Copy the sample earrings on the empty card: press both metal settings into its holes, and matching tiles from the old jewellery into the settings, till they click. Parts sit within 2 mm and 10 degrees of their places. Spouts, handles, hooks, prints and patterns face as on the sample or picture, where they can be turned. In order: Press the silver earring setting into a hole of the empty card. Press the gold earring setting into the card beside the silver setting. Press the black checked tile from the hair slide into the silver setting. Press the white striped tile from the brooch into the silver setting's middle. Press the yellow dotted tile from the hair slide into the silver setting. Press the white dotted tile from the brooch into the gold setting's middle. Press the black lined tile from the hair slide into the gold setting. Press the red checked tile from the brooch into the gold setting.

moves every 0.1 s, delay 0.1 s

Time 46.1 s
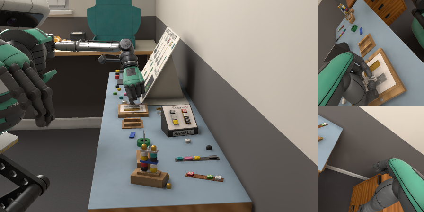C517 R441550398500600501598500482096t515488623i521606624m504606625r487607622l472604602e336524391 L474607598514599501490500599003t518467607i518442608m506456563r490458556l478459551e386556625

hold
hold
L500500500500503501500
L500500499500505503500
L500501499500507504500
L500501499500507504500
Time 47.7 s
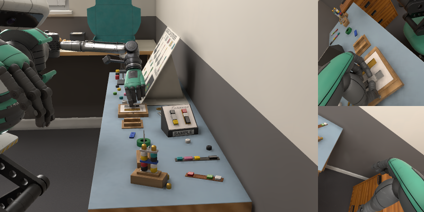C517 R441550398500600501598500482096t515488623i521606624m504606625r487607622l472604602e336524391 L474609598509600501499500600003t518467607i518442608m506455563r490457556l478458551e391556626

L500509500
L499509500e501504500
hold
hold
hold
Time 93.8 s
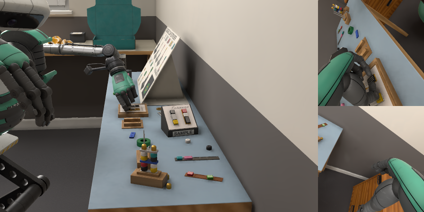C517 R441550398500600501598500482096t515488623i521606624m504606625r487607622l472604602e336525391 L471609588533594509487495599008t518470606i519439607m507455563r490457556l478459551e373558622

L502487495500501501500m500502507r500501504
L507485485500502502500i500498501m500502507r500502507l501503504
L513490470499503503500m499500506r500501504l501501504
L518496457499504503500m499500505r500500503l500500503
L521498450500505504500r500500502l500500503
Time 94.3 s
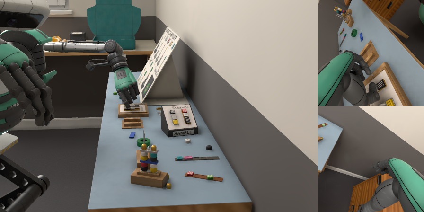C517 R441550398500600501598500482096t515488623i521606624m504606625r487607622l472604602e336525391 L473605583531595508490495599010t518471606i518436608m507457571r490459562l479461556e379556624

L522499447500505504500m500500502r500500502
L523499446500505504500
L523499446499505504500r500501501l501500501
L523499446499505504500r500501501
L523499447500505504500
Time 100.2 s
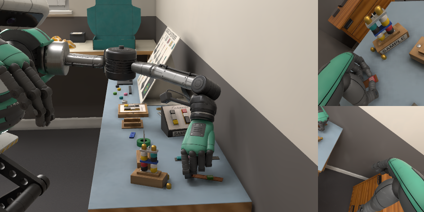C517 R441550398500600501598500482096t515488623i521606624m504606625r487607622l472604602e336524391 L518614467502600505529495596003t518467607i518442608m506457565r490459557l479460552e469558546

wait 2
Lm500499499r500499499l500499499
hold
L500499500500499500500
L499491501500498500500
L496482505500497500500
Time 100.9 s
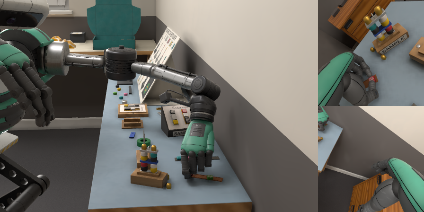C517 R441550398500600501598500482096t515488623i521606624m504606625r487607622l472604602e336524391 L518614467501600505528495596004t518467607i518442608m506455562r490458556l478458551e469558547

L487478516500494500500
L477482529500491500500e497485555
L470489541500488500500e491486568
L467495547500487500500e485489568
L467500550500487501500e478493566
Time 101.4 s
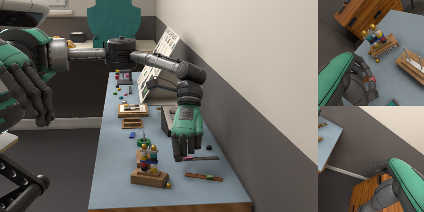C517 R441550398500600501598500482096t515488623i521606624m504606625r487607622l472604602e336524391 L510606477502600505516494599004t518467607i518442608m506455562r490458556l478458551e468552566

L468500551500487501500e472495563
L470500552500487501500e468496558
L472501553500488501500e464498553
L475500554500490501500
L476499555500493501500
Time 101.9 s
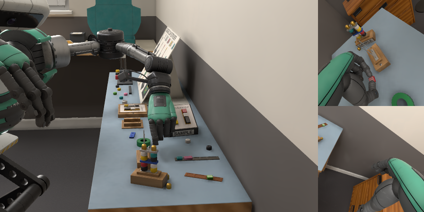C517 R441550398500600501598500482096t515488623i521606624m504606625r487607622l472604602e336524391 L495606503500600505494495600004t518467607i518442608m506455562r490458556l478458551e454550597

L478500556
L481500557
L483501558
L485501558
L487500559
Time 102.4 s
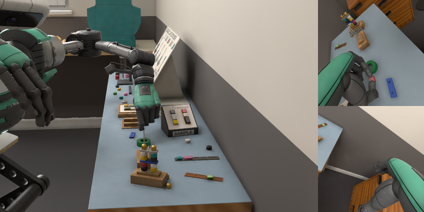C517 R441550398500600501598500482096t515488623i521606624m504606625r487607622l472604602e336524391 L484606531500600505487495599004t518467607i518442608m506455562r490458556l478458551e431553617

L489500559
L492500560
L494500560e463504508
L496500561e468505506
L498500560e474506504
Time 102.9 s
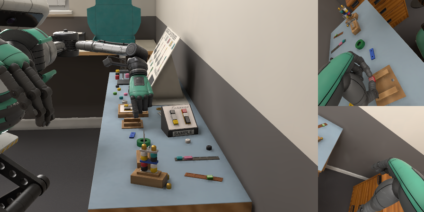C517 R441550398500600501598500482096t515488623i521606624m504606625r487607622l472604602e336524391 L479606560500600505487495599004t518467607i518442608m506455562r490458556l478458551e408555625

L500499556
L501501551
L501504538
L502506526
L501505513
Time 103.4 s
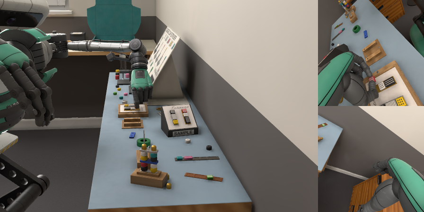C517 R441550398500600501598500482096t515488623i521606624m504606625r487607622l472604602e336524391 L479606586499600505488495599004t518467607i518442608m506455562r490458556l478458551e399556626

hold
hold
hold
L501500499500500502500
L501501499500500503500
L501502500500500503500
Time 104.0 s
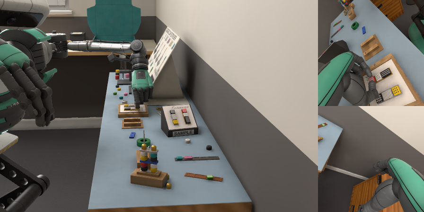C517 R441550398500600501598500482096t515488623i521606624m504606625r487607622l472604602e336524391 L479608589498600505488495599004t518467607i518442608m506455562r490458556l478458551e399556626

L500503500
L500504500
L500504500
L500503500
hold
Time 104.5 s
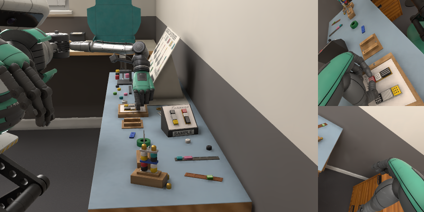C517 R441550398500600501598500482096t515488623i521606624m504606625r487607622l472604602e336524391 L480609589496600505488494599004t518467607i518442608m506455562r490458556l478458551e401556626

hold
L500503500t499492496i502509495
L500506500t499491495i502510494r500499500
L500508500
L500509500i502510495
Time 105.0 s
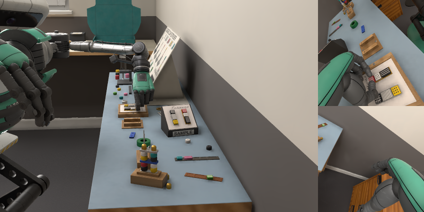C517 R441550398500600501598500482096t515488623i521606624m504606625r487607622l472604602e336524391 L480610589496600505488494599004t517467606i518442608m506455562r490457556l478458551e401556626

L500509500
Lt501491496
hold
hold
L500503500t501496498i500505498
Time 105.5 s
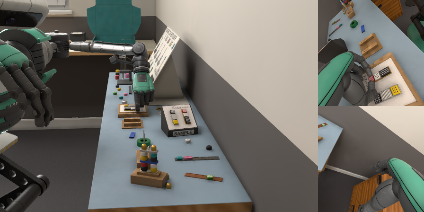C517 R441550398500600501598500482096t515488623i521606624m504606625r487607622l472604602e336524391 L480610589496600505488495599004t517467606i520442607m506455562r490457556l478458551e401556626

L500500500t499500500i500501500
L500499500t499501500i500499500
Lt499502501i500498500
Lt499503501i500497500
Lt500503500i500495500m500501502r500501501l500501501
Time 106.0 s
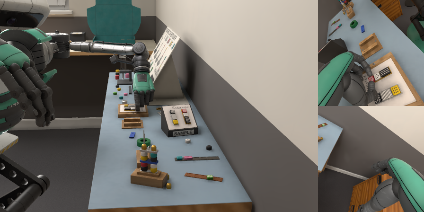C517 R441550398500600501598500482096t515488623i521606624m504606625r487607622l472604602e336524391 L480610589496600505488494599005t516468606i520441608m506455562r490457556l478458551e401556626

Li499496500m500501505r500500503
L500496500t501501500i498497500m500501506r500501505l501502505
L500488500499500500500m500500506r500501503l501501504
L500477500499500499500t500505501i498494500m500500506r500502506l501502504
L499467501499500499500t499511500i498489500m500500505l501502503
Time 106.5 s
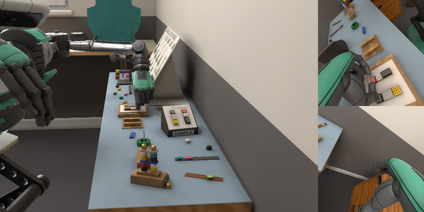C517 R441550398500600501598500482096t515488623i521606624m504606625r487607622l472604602e336524391 L480607589496600504488495599010t517471606i518436608m506456569r490458561l479460555e401556626

L499459501499500499500t498512501i499488500r500501504l501501503
L499453500498500499500t499508500i499492500m500500502l500500502e502503501
L500451500498500498500r500500502
L500452500498500498500l500499501
L500458501498500499500
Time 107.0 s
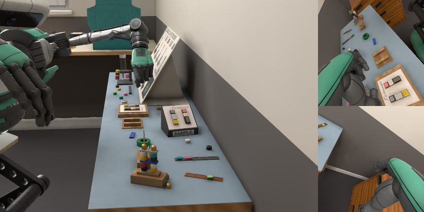C517 R441550398500600501598500482096t515488623i521606624m504606625r487607622l472604602e336524391 L480585589499600502488498599028t515483607i516423608m506456574r490460566l479462559e401556626

L499466500
L499478500499500500500
L500490500
hold
L500500500
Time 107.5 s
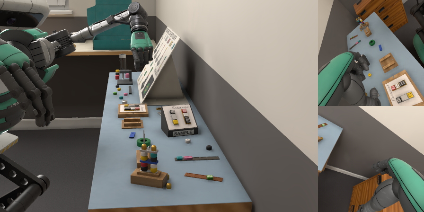C517 R441550398500600501598500482096t515488623i521606624m504606625r487607622l472604602e336524391 L480573589500600500488500599029t516483607i516423608m506456574r490459566l479461559e404555626

hold
hold
hold
hold
hold
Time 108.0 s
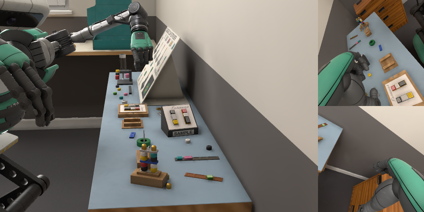C517 R441550398500600501598500482096t515488623i521606624m504606625r487607622l472604602e336524391 L480573589500600500488500599029t516483607i516423608m506456574r490459566l479461559e404555625

hold
hold
hold
hold
hold
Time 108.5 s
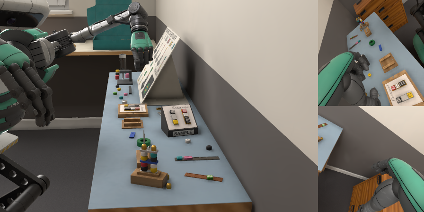C517 R441550398500600501598500482096t515488623i521606624m504606625r487607622l472604602e336524391 L480573589500600500488500599029t516483607i516423608m506456574r490459566l479461559e404555625

done
